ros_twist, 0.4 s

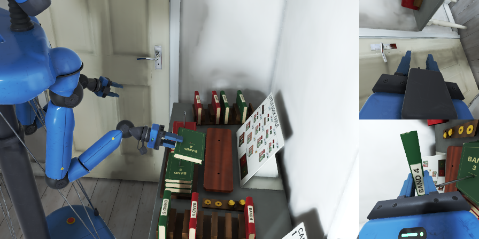R 450 -372 265, 74 -64 -21, -17 14 -98, 26. L 483 231 207, 86 0 -50, -50 1 -86, 43. Base. Camera -256 -1354 1209, 48 67 -57, 82 -58 2

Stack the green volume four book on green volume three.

right_twist: {linear: {x: -0.016, y: 0.138, z: -0.039}, angular: {x: -0.30, y: -0.36, z: 0.02}}
right_gripper: {position: 0.000}
left_twist: {linear: {x: 0.000, y: 0.000, z: 0.000}, angular: {x: 0.00, y: 0.00, z: 0.00}}
left_gripper: {position: 0.043}
cmd_vel: {linear: {x: 0.000, y: 0.000}, angular: {z: 0.000}}
